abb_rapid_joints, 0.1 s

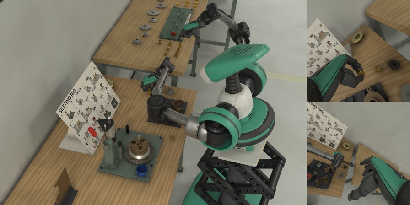R joints 135 60 -63 117 96 -109 56, 417 -202 391, 1 0 -100, 100 3 1, 70, tips 15 -11 123, 15 105 124, 6 44 75, -10 40 66, -21 39 60. L joints 103 2 -89 78 51 -92 93, 590 -94 78, 0 0 -100, -95 -30 0, 11, tips 15 -35 124, 24 -61 125, 6 -61 124, -10 -42 56, -22 -42 51. Torso joints 139. Base. Camera -147 1186 1321, 36 -65 -67, -87 -49 1
T_ROB_R: MoveAbsJ [135.4,60.0,-63.4,116.6,96.3,-108.8,55.8], vmax, fine, tool0;
T_ROB_R: g_MoveTo 70.4;
T_ROB_R: Set_thumb [14.8,-11.1,122.9];
T_ROB_R: Set_index [14.6,105.1,123.8];
T_ROB_R: Set_middle [6.2,43.5,74.7];
T_ROB_R: Set_ring [-9.8,39.9,66.0];
T_ROB_R: Set_little [-21.4,38.7,59.7];
T_ROB_L: MoveAbsJ [103.5,1.7,-89.3,77.8,51.1,-92.4,92.6], vmax, fine, tool0;
T_ROB_L: g_MoveTo 10.9;
T_ROB_L: Set_thumb [15.4,-34.8,123.7];
T_ROB_L: Set_index [23.7,-60.5,125.1];
T_ROB_L: Set_middle [6.3,-60.9,124.4];
T_ROB_L: Set_ring [-10.1,-42.0,56.3];
T_ROB_L: Set_little [-21.7,-41.6,51.2];
Set_torso [139.1];
Set_base [0.0,0.0,0.0];

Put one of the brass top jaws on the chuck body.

T_ROB_R: MoveAbsJ [135.4,59.7,-63.5,116.5,96.2,-108.8,55.9], vmax, fine, tool0;
T_ROB_R: g_MoveTo 70.6;
T_ROB_R: Set_index [14.5,105.2,124.2];
T_ROB_R: Set_middle [6.2,43.2,74.1];
T_ROB_R: Set_ring [-9.9,39.8,66.0];
T_ROB_R: Set_little [-21.2,38.7,59.7];
T_ROB_L: MoveAbsJ [103.4,1.9,-89.2,77.9,51.1,-92.3,92.6], vmax, fine, tool0;
T_ROB_L: g_MoveTo 0.0;
T_ROB_L: Set_thumb [17.1,-51.1,118.4];
T_ROB_L: Set_index [21.7,-51.3,122.1];
T_ROB_L: Set_middle [6.2,-53.1,121.6];
T_ROB_L: Set_ring [-10.6,-41.5,56.8];
T_ROB_L: Set_little [-21.1,-40.8,51.8];
Set_base [0.0,0.0,1.0];
